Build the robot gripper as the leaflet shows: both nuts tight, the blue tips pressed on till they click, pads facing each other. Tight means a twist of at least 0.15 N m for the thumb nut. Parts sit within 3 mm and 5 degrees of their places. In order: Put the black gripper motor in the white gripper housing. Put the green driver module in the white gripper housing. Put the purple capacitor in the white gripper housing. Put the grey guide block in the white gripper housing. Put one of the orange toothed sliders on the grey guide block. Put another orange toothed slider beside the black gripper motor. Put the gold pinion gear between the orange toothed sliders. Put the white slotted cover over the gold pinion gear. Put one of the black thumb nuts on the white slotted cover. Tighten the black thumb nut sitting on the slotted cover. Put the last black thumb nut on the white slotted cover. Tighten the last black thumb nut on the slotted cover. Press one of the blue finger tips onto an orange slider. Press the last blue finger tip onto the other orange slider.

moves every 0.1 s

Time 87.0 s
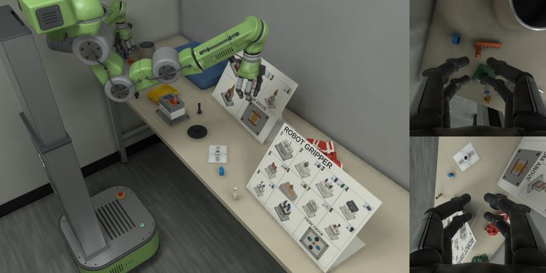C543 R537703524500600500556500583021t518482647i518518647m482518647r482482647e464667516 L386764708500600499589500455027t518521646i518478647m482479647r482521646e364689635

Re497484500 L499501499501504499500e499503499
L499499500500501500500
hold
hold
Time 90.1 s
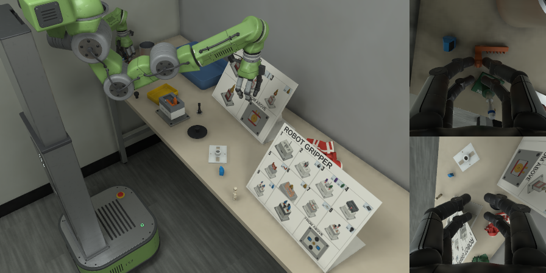C543 R536703524500600500556500583021t518482647i518518647m482518647r482482647e463663516 L386775708500600500588500453011t518514646i518487647m482487647r482514646e364694636

Lt500501500i500501500m500505500r500495500
Lt500501500i500500499m500505500r500495500
L499500499m500505500r500495500
Lt500499499i500503499m500501499r500499499
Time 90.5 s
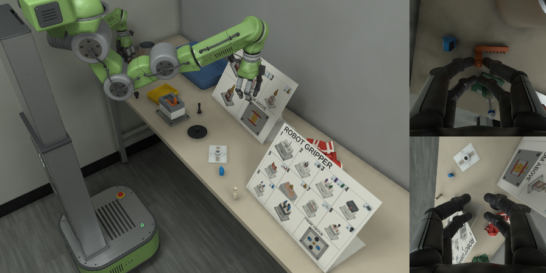C543 R536703524500600500556500583021t518482647i518518647m482518647r482482647e463663516 L386775708500600500588500453011t518514647i518487647m482493647r482508647e364694636

Lt500493497i500511496m500509495r500492496
Lt500487494i500520491m500517490r500484491
L500498499t500483493i500523488m500522488r500479488
L500494499t500484493
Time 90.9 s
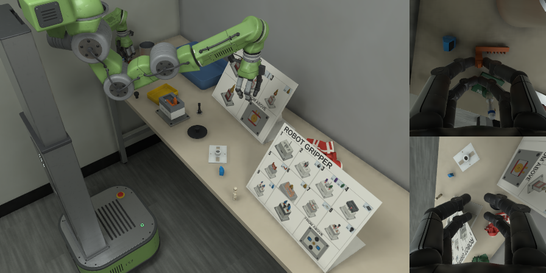C543 R536703524500600500556500583021t518482647i518518647m482518647r482482647e463663516 L386775708500600500588500453007t518513646i518490646m482495645r482506645e364694636

L499488499i500522489m500520489
L499481499
L499477499
L499479499
